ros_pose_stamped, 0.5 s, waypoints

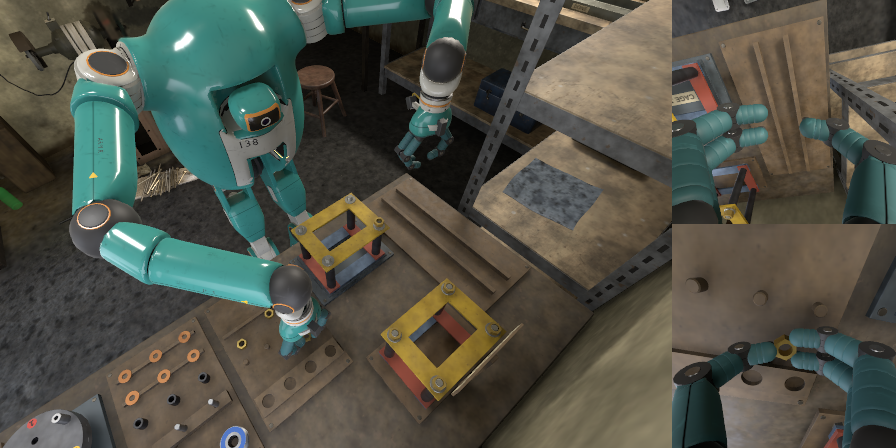R 561 -189 10, 0 0 -100, -24 97 0, 11, tips 0 -15 129, 12 13 131, -12 14 130. L 454 241 176, 1 -1 -100, 26 97 0, 27, tips 0 23 129, 12 -22 130, -12 -22 130. Base. Camera 794 -251 705, -49 34 -80, 62 79 -5
right_pose: {position: {x: 0.5614, y: -0.1887, z: 0.0103}, orientation: {x: 0.119, y: -0.993, z: 0.001, w: 0.000}}
right_gripper: {position: 0.0111}
right_thumb: {thumb_x: 0.0000, thumb_y: -0.0150, thumb_z: 0.1287}
right_index: {index_x: 0.0115, index_y: 0.0129, index_z: 0.1308}
right_middle: {middle_x: -0.0115, middle_y: 0.0136, middle_z: 0.1304}
left_pose: {position: {x: 0.4545, y: 0.2412, z: 0.1761}, orientation: {x: 0.131, y: 0.991, z: -0.002, w: 0.006}}
left_gripper: {position: 0.0273}
left_thumb: {thumb_x: 0.0000, thumb_y: 0.0225, thumb_z: 0.1294}
left_index: {index_x: 0.0115, index_y: -0.0218, index_z: 0.1304}
left_middle: {middle_x: -0.0115, middle_y: -0.0218, middle_z: 0.1304}
base: {forward: 0.0000, left: 0.0000, turn_left: 0.000}

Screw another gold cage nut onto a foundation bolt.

right_pose: {position: {x: 0.5444, y: -0.1631, z: 0.0988}, orientation: {x: 0.372, y: -0.928, z: 0.000, w: -0.001}}
right_gripper: {position: 0.0000}
right_thumb: {thumb_x: 0.0000, thumb_y: -0.0113, thumb_z: 0.1274}
right_index: {index_x: 0.0115, index_y: 0.0081, index_z: 0.1286}
right_middle: {middle_x: -0.0115, middle_y: 0.0099, middle_z: 0.1290}
left_pose: {position: {x: 0.4544, y: 0.2412, z: 0.1762}, orientation: {x: 0.131, y: 0.991, z: -0.002, w: 0.006}}
left_thumb: {thumb_x: 0.0000, thumb_y: 0.0227, thumb_z: 0.1302}
left_index: {index_x: 0.0115, index_y: -0.0220, index_z: 0.1304}
left_middle: {middle_x: -0.0115, middle_y: -0.0217, middle_z: 0.1308}
